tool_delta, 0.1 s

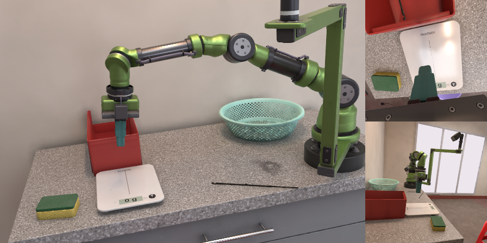R -197 400 988, -12 99 1, 97 11 21, 0. Camera 540, -2 34 94, 100 7 0

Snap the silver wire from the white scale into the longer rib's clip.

R459506538492497499501
